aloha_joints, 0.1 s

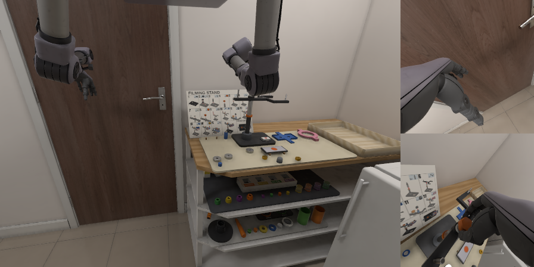R joints 7 10 102 -24 -95 65, 454 -419 311, 1 1 -100, 34 -94 -1, 31, tips 14 22 124, 22 68 126, 5 69 125, -12 42 56, -28 40 51. L joints 21 21 79 22 -64 -4, 592 425 272, 0 0 -100, -100 0 0, 96, tips 15 12 123, 26 -105 124, 5 -106 125, -16 -106 122, -40 -102 103. Torso joints 788. Base. Camera -480 37 471, 91 -17 -38, -19 -98 1
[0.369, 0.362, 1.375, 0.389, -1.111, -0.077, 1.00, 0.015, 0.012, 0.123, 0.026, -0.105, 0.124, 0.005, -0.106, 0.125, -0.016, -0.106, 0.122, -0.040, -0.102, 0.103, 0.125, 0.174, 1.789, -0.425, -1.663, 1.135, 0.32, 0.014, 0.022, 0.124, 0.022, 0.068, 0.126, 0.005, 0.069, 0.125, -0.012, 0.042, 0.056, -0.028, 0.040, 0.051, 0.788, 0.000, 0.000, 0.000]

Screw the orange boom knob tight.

[0.369, 0.363, 1.375, 0.391, -1.112, -0.077, 1.00, 0.015, 0.012, 0.123, 0.026, -0.105, 0.124, 0.005, -0.106, 0.125, -0.016, -0.106, 0.122, -0.040, -0.102, 0.103, 0.221, 0.125, 1.658, -0.541, -1.810, 1.373, 0.16, 0.016, 0.035, 0.122, 0.022, 0.062, 0.124, 0.005, 0.064, 0.123, -0.012, 0.042, 0.056, -0.027, 0.039, 0.052, 0.788, 0.000, 0.000, 0.000]
